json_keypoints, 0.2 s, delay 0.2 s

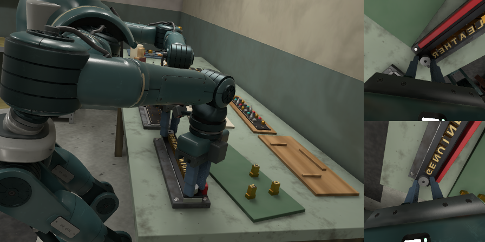R 234 -419 845, -1 1 -100, 88 48 0, 28. L 277 -147 845, -1 0 -100, -88 -47 0, 30. Base. Camera -49 -905 1201, 40 84 -36, 92 -37 14
{"right": {"points": [234.6, -419.8, 965.2, 212.6, -430.8, 845.3, 255.0, -407.6, 845.1]}, "left": {"points": [277.2, -146.8, 964.7, 254.5, -158.4, 844.8, 298.6, -134.7, 844.6]}, "base": [0.0, 0.0, 0.000]}

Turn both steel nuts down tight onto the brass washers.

{"right": {"points": [231.6, -419.6, 965.2, 213.7, -418.3, 845.3, 248.2, -420.1, 845.1]}, "left": {"points": [279.3, -147.3, 964.7, 261.2, -145.7, 844.8, 296.2, -147.6, 844.6]}, "base": [-0.1, 0.0, 0.000]}
